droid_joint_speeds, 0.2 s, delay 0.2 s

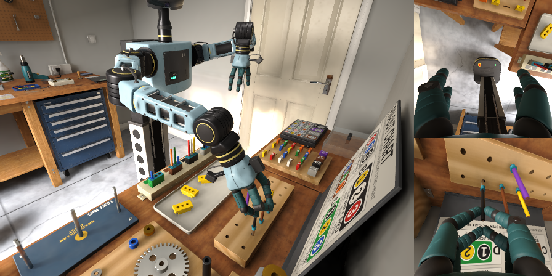R joints 84 54 -91 51 -83 49 80, 683 -472 122, 57 5 -82, -9 100 0, 2, tips 19 -9 131, 19 9 131, -19 5 125, -19 -5 124. L joints 102 31 -81 106 -75 101 -13, 408 68 262, 0 0 -100, 0 -100 0, 112, tips 19 66 131, 19 -66 131, -19 -66 131, -19 66 131. Torso joints 750. Base. Camera 738 -850 482, -42 78 -46, 88 48 2

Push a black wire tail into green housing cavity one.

[0.07, 0.43, 0.10, 0.56, 0.12, 0.18, -0.32, 1.00, 0.000, 0.000, 0.000, 0.000, 0.000, 0.000, 0.000, 0.000, 0.000, 0.000, 0.000, 0.000, 0.00, 0.00, 0.00, 0.00, 0.00, 0.00, 0.01, 0.00, 0.000, 0.000, 0.000, 0.000, 0.000, 0.000, 0.000, 0.000, 0.000, 0.000, 0.000, 0.000, 0.000, 0.000, 0.000, 0.00]
